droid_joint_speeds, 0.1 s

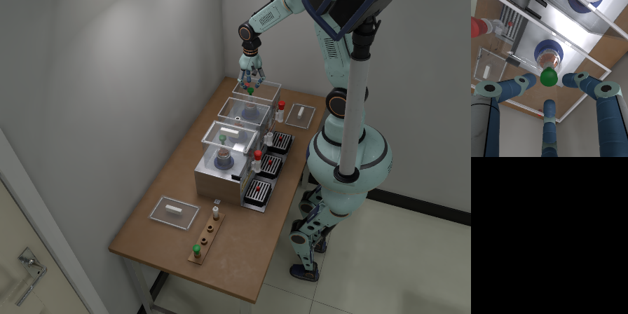R joints 16 12 116 2 47 -17, 398 -112 1043, 0 -1 -100, 100 1 0, 40, tips 0 -29 147, 24 14 146, -24 14 146. Torso joints 308. Base. Camera -76 1237 2078, 26 -64 -72, -93 -36 -2

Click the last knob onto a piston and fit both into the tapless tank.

[0.27, 0.00, -0.36, 0.02, 0.28, -0.14, 0.68, 0.000, -0.005, 0.009, 0.000, 0.000, 0.000, 0.000, 0.000, 0.000, 0.000, 0.000, 0.000, 0.00]
